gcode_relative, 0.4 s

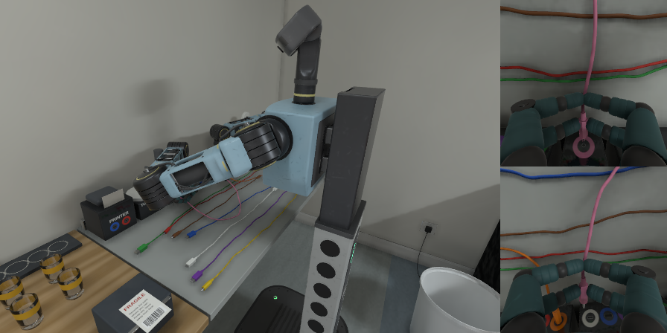R 418 -89 46, -7 1 -100, 14 99 0, 0, tips 19 -6 109, 19 6 109, -19 11 107, -19 -11 107. L 467 111 19, -2 0 -100, 2 100 0, 0, tips 19 6 109, 19 -7 109, -19 -11 107, -19 11 107. Base. Camera -209 734 566, 47 -79 -40, -85 -52 2

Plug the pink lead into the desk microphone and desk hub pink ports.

T2 G91 G1 X6.8 Y0.2 Z0.1 A0.1 B-0.1 C0.0 S0.0
